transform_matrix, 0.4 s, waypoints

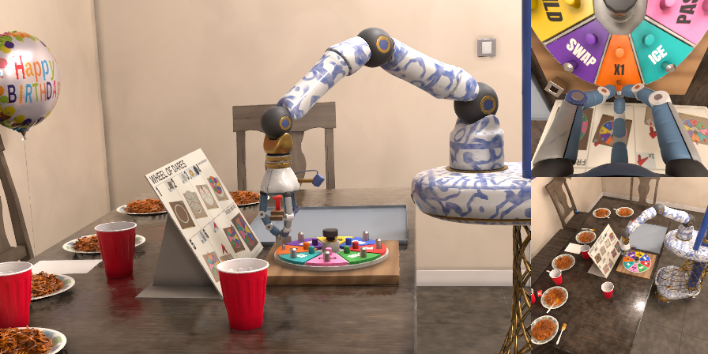R 533 341 850, 0 0 -100, 49 87 0, 11, tips 0 -14 146, 12 6 146, -11 6 146. Base. Camera 257 2269 1292, 16 -97 -16, -99 -15 -5
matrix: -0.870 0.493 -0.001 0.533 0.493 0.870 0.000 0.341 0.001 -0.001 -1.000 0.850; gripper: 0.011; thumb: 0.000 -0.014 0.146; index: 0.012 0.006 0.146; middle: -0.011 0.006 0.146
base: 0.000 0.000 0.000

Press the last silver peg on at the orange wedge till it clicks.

matrix: -0.870 0.493 -0.006 0.531 0.493 0.870 0.007 0.341 0.009 0.003 -1.000 0.845; gripper: 0.000; thumb: 0.000 -0.009 0.144; index: 0.006 0.002 0.143; middle: -0.006 0.003 0.144
